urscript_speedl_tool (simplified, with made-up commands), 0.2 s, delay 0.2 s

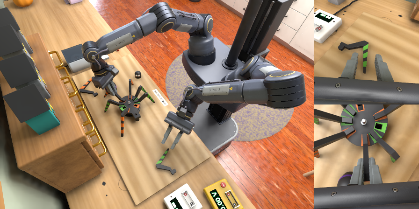R -204 731 587, 23 97 -12, -45 -1 -89, 9. L 49 746 332, -46 57 -68, -83 0 56, 32. Base. Camera 821, 0 82 58, 100 0 0

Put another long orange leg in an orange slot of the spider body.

right: speedl(in_tool([0.000, 0.003, -0.001, 0.00, 0.00, 0.00]), a=5)
right: rq_move(185)
left: speedl(in_tool([0.000, 0.000, 0.000, 0.00, 0.00, 0.00]), a=5)
left: rq_move(180)
set_base([0.000, 0.000, 0.00])
